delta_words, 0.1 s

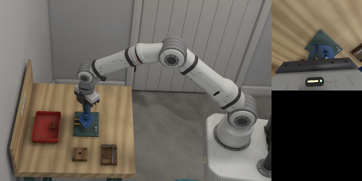R -93 1373 1253, 1 100 0, 73 -1 -68, 8. Camera 1427, 6 70 71, 100 -9 0

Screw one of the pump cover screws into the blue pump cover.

R right 1 up 2 tipaway 1 cw 27 close 8
